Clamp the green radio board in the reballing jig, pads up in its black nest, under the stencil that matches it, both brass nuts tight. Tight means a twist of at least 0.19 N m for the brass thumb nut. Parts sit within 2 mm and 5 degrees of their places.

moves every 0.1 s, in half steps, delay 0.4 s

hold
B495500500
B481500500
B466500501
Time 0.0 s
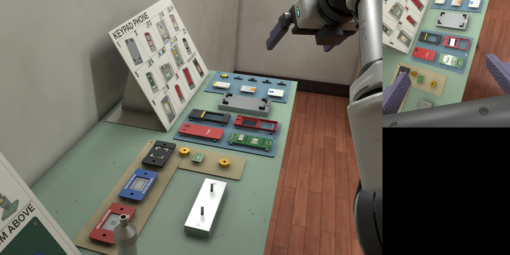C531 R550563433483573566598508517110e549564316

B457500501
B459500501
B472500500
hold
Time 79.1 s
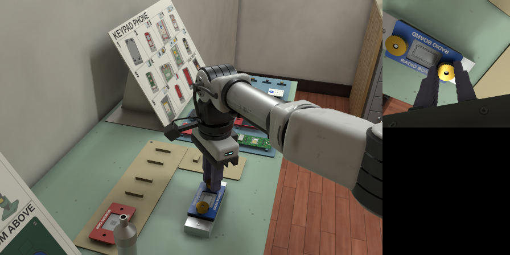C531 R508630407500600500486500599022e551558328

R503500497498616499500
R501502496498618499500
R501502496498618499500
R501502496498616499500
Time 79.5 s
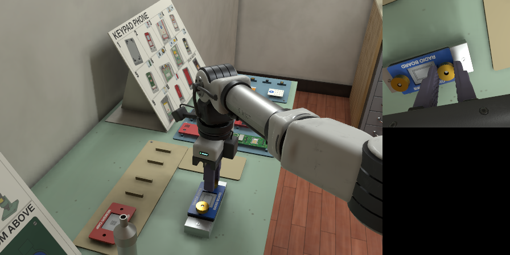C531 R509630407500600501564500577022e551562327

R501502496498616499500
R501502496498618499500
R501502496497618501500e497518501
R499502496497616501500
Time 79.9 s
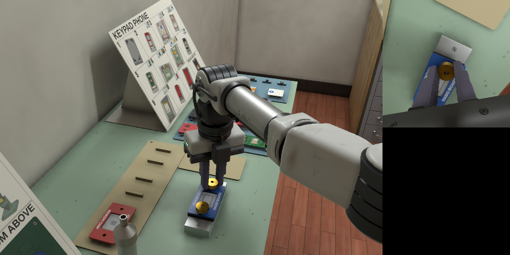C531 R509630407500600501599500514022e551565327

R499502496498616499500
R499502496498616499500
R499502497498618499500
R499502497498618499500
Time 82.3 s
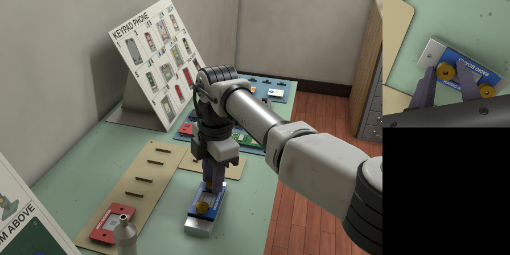C531 R509630407500600500561500421030e550568327

R500500500502384501500
R500500500500384500500
R500500500500384500500
R500500500500382500500e499496502
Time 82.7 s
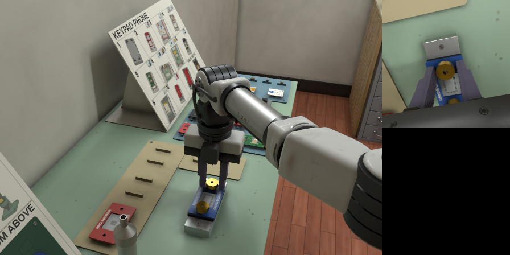C531 R509630407500600500600500493030e551565327

R500500500500382500500
R500500500500382500500
R500500500499384502500
R500500500499384502500
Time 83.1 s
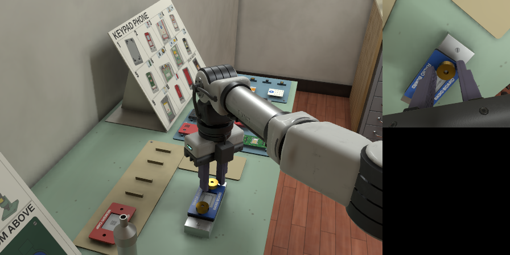C531 R509630407501600500565500576030e551563327

R500500500502384501500
R500500500502382501500
R500500500500382500500
R499500502500384500500
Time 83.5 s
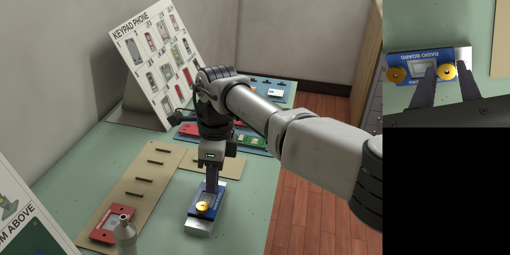C531 R509630407500600500498500600030e551560328

R500500500500384500500
R500500500500390500500
R500498500500428500500
hold
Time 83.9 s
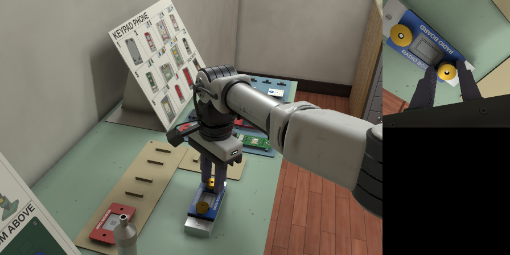C531 R509630407500600500418500557030e551557328

hold
R500502500500500500484
hold
R500500500
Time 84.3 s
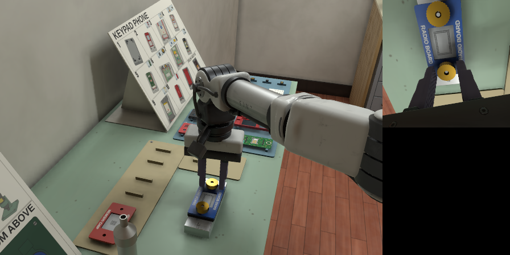C531 R509630407500600500402500518030e552554329

hold
hold
hold
hold
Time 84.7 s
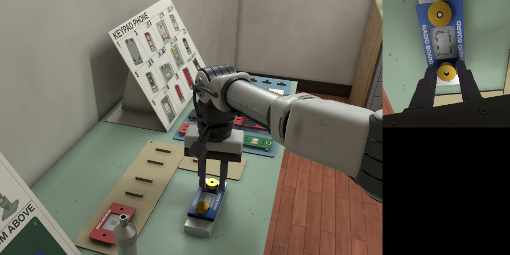C531 R509630407500600500402500518023e551554329

hold
R500500500500546500500
R500500500500594500500e498524495
R502500501500616500500
R502500501500616500500
R503500499500616500500
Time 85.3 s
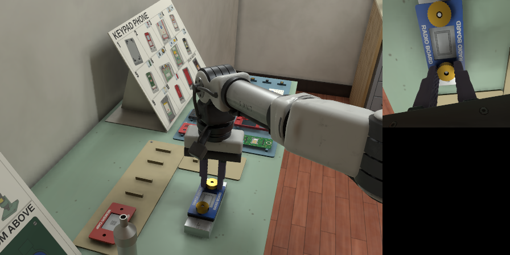C531 R509630407500600500404500529023e551554329

R503500499498618499500
R503500499498618499500
R503500499498618499500
R503500499498616499500
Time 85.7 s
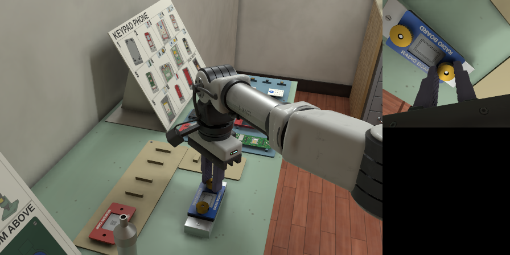C531 R509630407500600500456500590022e551559328

R503500499498616499500
R503500497498618499500e499518497
R501500496498618499500
R501500496498618499500
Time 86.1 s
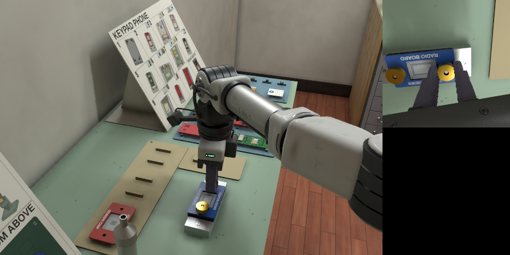C531 R509630407500600501547500588022e551562327

R501500496498616499500
R501500496498616499500
R501500496498616499500
R501500496497618501500
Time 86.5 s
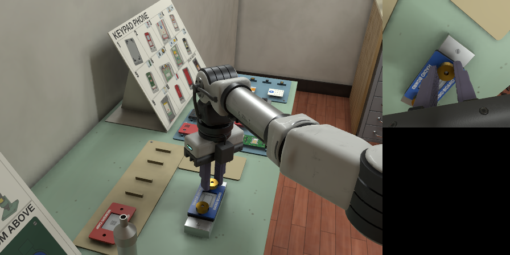C531 R509630407500600501594500534022e551565327

R501500496497618501500
R499500496497616501500e497514501
R499500496498616499500
R499500497498616499500
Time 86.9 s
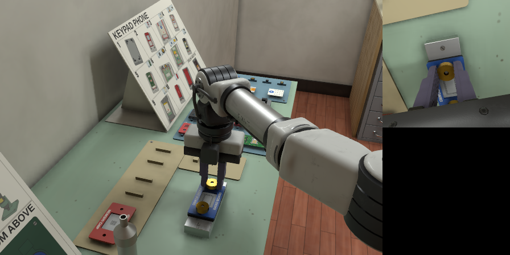C531 R509630407500600501588500453022e551567327

R499500497498618499500
R499500497497618501500
R499500497497616501500
R499500497497616501500
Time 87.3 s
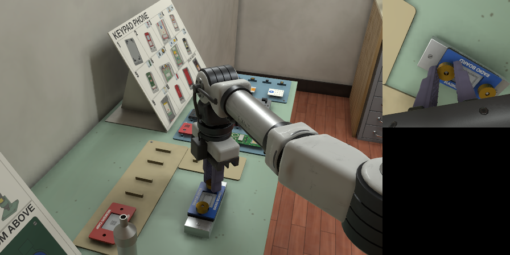C531 R509630407500600501515501401022e550569326

R499500497497610501510e500508500
R501500498497572501508
hold
hold
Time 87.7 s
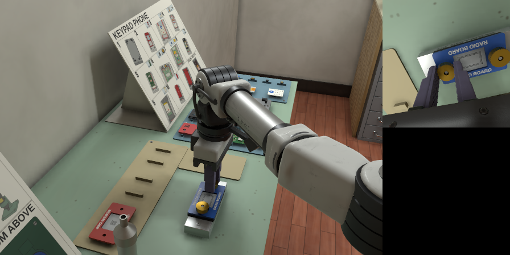C531 R509630407500600501445501417022e550570326

R500500500500492500500
R499500502500454500500
R500500500500412500500
R500500500500388500500
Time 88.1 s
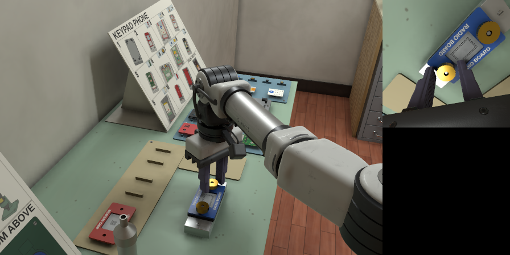C531 R509630407500600500422500438030e550571326

R500500500500382500500
R500500500500382500500
R500500500500384500500
R500500500502384501500e500500500
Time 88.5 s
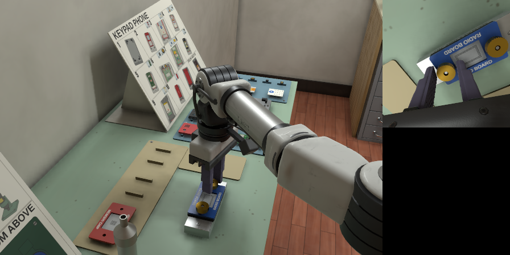C531 R509630407500600500462500407030e550570327

R500500500502382501500
R500500500500382500500
R500500500500382500500
R500500500500384500500
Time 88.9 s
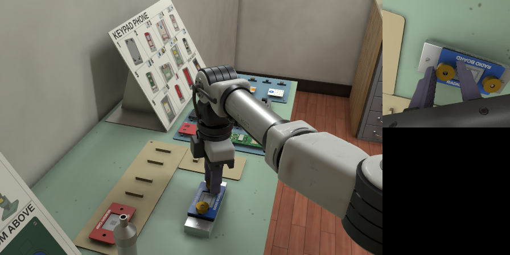C531 R509630407500600500543500410030e550568327

R500500500500384500500
R500500500500384500500
R500500500499382502500
R500500500499382502500
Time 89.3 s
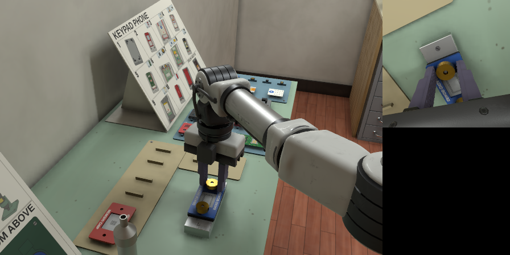C531 R509630407501600500596500472030e551566327

R500500500502382501500
R500498500502384501500e503494497
R500498500500384500500
R499500502500384500500
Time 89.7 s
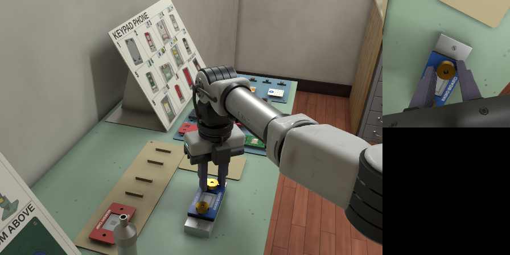C531 R509630407500600500579500561030e551564327

R500500500500382500500
R500500500500382500500
R500500500500384500500
R500500500499384502500
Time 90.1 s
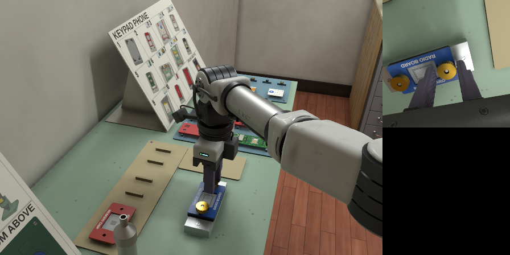C531 R509630407500600500519500598030e551562328

R500500500499382502500e502488501
R500500500500382500500
R500500500502390501500
R500500500500430500500
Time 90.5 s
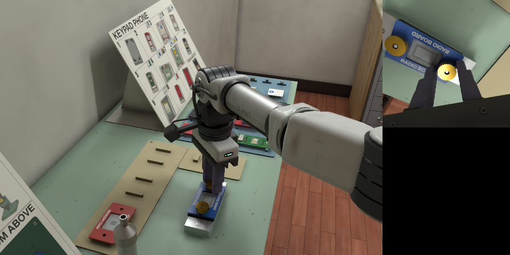C531 R509630407500600500440500580030e551558328

R500500500500472500500
hold
R500500500500500500484
hold
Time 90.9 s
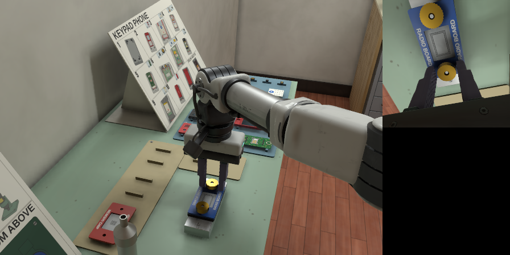C531 R509630407500600500402500519030e551555329

hold
hold
hold
hold
hold
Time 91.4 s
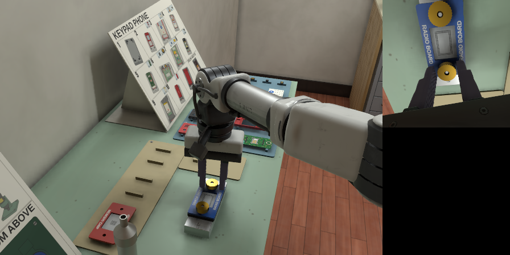C531 R509630407500600500402500518024e551555329

hold
R500500500500548500500
R500500500500594500500
R500500500500616500500
R500500500500616500500
R503500499500616500500
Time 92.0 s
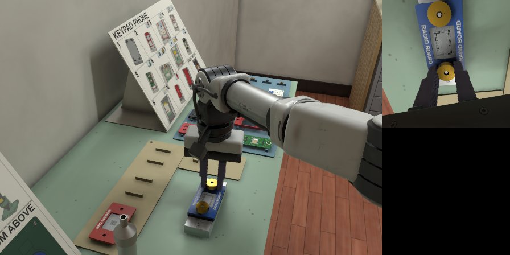C531 R509630407500600500404500529023e551556329

R501500498498616499500
R503500499498618499500e499520496
R503500499498618499500
R501500498498616499500
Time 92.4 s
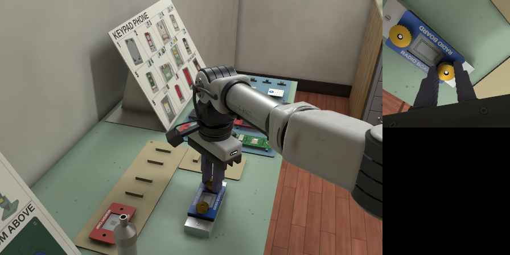C531 R509630407500600500466500594022e551559328

R501500498498616499500
R501500498498618499500
R501500498498618499500
R501500498498616499500
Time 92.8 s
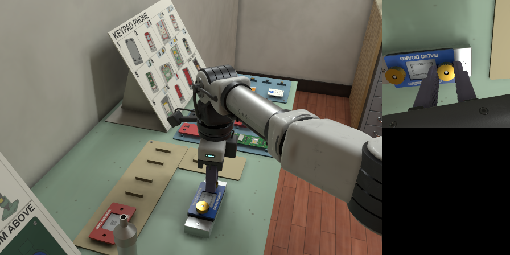C531 R509630407500600500538500593022e551562327

R501500496498616499500
R501500496498618499500
R501500498498618499500
R501500498498616499500
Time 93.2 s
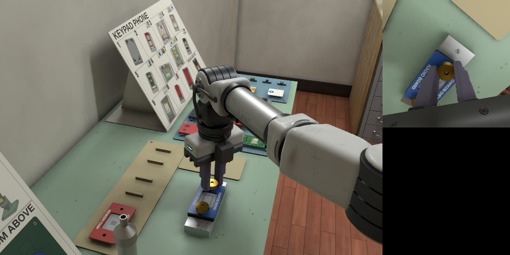C531 R509630407500600501597500524022e551565327

R501500498498616499500e498516499
R501500498498618499500
R499500497498618499500
R499500497498616499500
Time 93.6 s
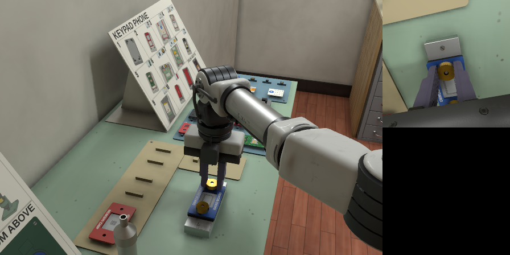C531 R509630407500600501588500453022e551567327

R499500497498616499500
R499500497498618499500
R501500498497618501500
R501500498499616502500
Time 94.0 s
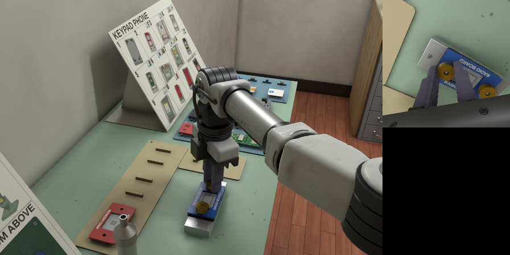C531 R509630407500600501515501401022e550569327

R501500498498608499510
R501500498498572499508
hold
hold
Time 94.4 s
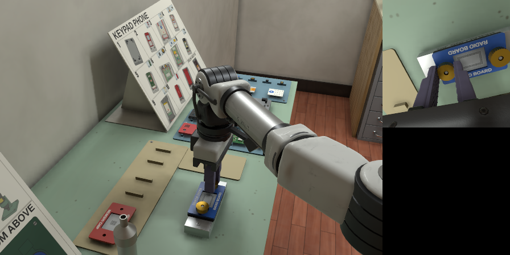C531 R509630407500600501437501423022e550570326

R500500500
hold
R499500502500492500500
R500500500500454500500e501506498
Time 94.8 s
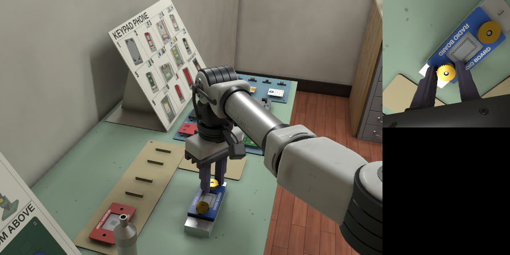C531 R509630407501600500421500438030e550570327

R500500500500412500500
R500500500500388500500
R500500500499384502500
R500500500501382503500
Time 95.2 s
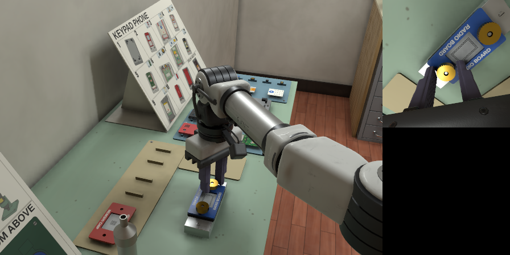C531 R509630407501600500436500423030e550570327

R500500500502382501500
R500500500502382501500
R500500500500384500500
R500500500500384500500
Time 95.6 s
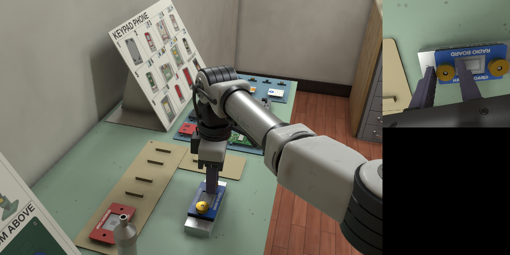C531 R509630407500600500503500400030e550569327

R500500500500384500500
R500500500502382501500
R500500500502382501500e500500500
R500500500500382500500
